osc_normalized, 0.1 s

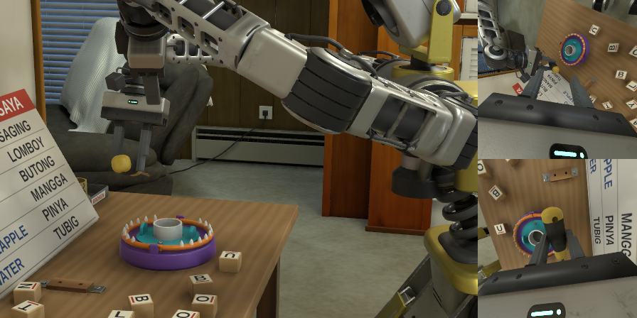R 545 -25 168, 12 29 -95, 98 -17 7, 33. L 480 149 341, -1 -67 -75, 0 75 -67, 52. Base. Camera 366 1322 522, -1 -97 -25, -100 1 1

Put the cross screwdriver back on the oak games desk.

[0.055, -0.031, -0.065, -0.098, -0.008, -0.049, 0.57, 0.000, 0.000, 0.000, 0.000, 0.000, 0.000, 0.06, 0.000, 0.000, 0.000]
